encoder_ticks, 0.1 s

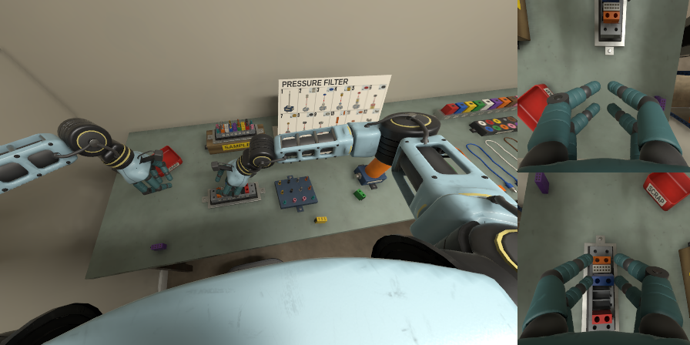R joints 74 32 -99 108 -107 42 -102, 411 55 91, 9 57 -81, 100 -2 9, 27, tips 19 -22 131, 19 22 131, -19 23 131, -19 -23 131. L joints 95 68 -108 114 -82 67 -138, 429 233 141, 0 -25 -97, -100 2 0, 9, tips 19 13 131, 19 -12 131, -19 -13 131, -19 13 131. Torso joints 792. Base. Head -11 58. Camera 122 -11 617, 51 -10 -85, -19 -98 0
2885,2413,919,3276,825,2526,883,27,19,-22,131,19,22,131,-19,23,131,-19,-23,131,3135,2819,820,3339,1111,2814,473,9,19,13,131,19,-12,131,-19,-13,131,-19,13,131,792,0,0,2048,1924,2711

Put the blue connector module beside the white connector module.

2836,2465,910,3313,721,2432,891,27,19,-23,131,19,23,130,-19,-3,121,-19,4,120,3134,2819,820,3338,1111,2814,472,9,19,13,131,19,-12,131,-19,-13,131,-19,13,131,792,0,0,2048,1924,2710
